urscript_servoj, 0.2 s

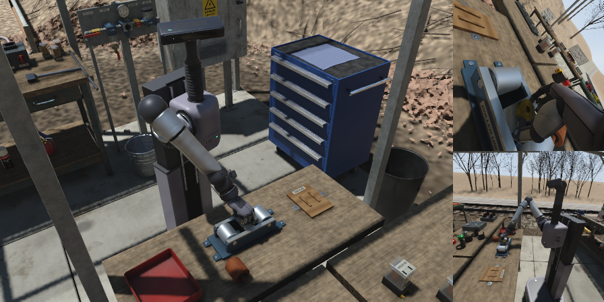R joints 155 30 3 127 53 15 -83, 465 -185 927, -1 0 -100, 99 14 -1, 19, tips 13 16 92, 14 59 92, 5 37 53, -8 36 47. Torso joints 745. Base. Camera 1052 -826 1870, -58 56 -59, 72 69 -4
servoj([2.6969, 0.5170, 0.0504, 2.2120, 0.9200, 0.2576, -1.4525])
rq_move(194)
set_thumb([0.013, 0.016, 0.092])
set_index([0.014, 0.059, 0.092])
set_middle([0.005, 0.037, 0.053])
set_ring([-0.008, 0.036, 0.047])
set_torso([0.745])
set_base([0.000, 0.000, 0.0000])

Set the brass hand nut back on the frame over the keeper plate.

servoj([2.6250, 0.4113, 0.2374, 2.2275, 1.2417, 0.7224, -1.0495])
rq_move(242)
set_thumb([0.015, 0.025, 0.089])
set_index([0.016, 0.049, 0.088])
set_middle([0.005, 0.038, 0.053])
set_ring([-0.008, 0.037, 0.047])
set_base([0.000, 0.000, -0.0001])
